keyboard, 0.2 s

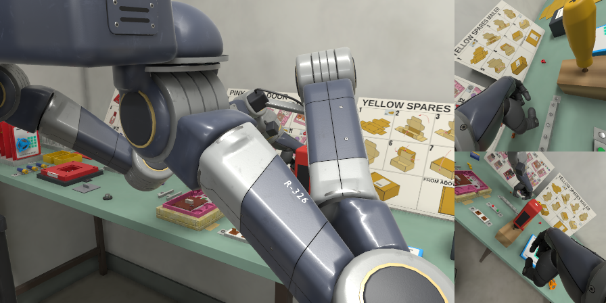R 157 252 622, 0 100 0, 42 0 91, 4, tips 18 33 106, 18 61 108, 6 44 74, -10 40 66, -21 39 59. L 178 350 961, 6 100 1, -99 6 -16, 9, tips 17 -29 106, 18 -62 108, 6 -44 74, -10 -40 66, -22 -39 60. Base. Camera 428, 0 27 96, 100 1 0

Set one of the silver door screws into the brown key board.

L> d2 f10 s1 e1 x1 thumb 1 -5 1 index 0 -1 1 middle 1 0 1
